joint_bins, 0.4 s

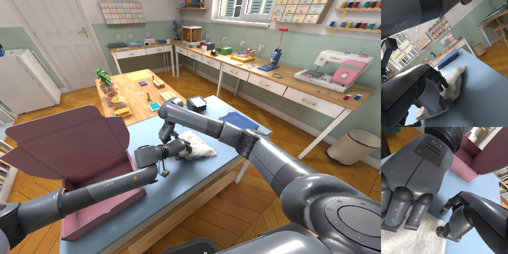R joints 58 27 -51 79 74 -86 -51, 594 -39 39, 9 -32 -94, -23 91 -33, 16, tips 17 24 124, 25 68 125, 6 44 75, -13 40 66. L joints 45 46 -75 113 21 -24 40, 501 -88 43, 18 -35 -92, -45 80 -39, 30, tips 17 -23 124, 26 -70 124, 6 -70 125, -15 -70 121. Torso joints 578. Base. Head -14 43. Camera 131 -21 578, 71 -18 -68, -25 -97 0

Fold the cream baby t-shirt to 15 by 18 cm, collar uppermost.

129 127 132 128 132 127 128 42 128 128 128 128 128 128 128 128 128 128 128 128 124 133 130 136 117 122 139 81 128 128 128 128 128 128 128 128 128 128 128 128 129 128 128 128 128 128
